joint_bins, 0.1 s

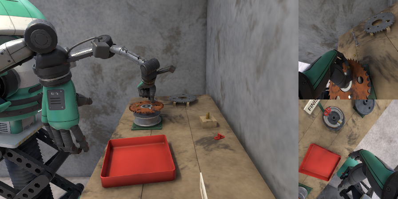R joints 90 77 -56 101 -77 110 -62, 451 -336 1045, 1 74 -67, -1 -67 -74, 96, tips 15 -12 123, 21 106 124, 4 106 125, -13 107 122, -28 104 102. L joints 116 16 -118 70 97 -108 155, 565 169 912, 1 1 -100, 31 -95 0, 2, tips 18 -34 106, 19 -58 108, 7 -45 62, -10 -43 56, -22 -42 51. Torso joints 201. Base. Camera 654 -775 1249, -10 94 -32, 99 8 -7

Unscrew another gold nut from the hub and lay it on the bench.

128 128 128 128 128 128 128 255 128 128 128 128 128 128 128 128 128 128 128 128 128 128 128 131 133 127 141 119 134 116 9 128 129 128 128 126 129 128 128 128 128 128 128 128 128 128 128 128 128 128
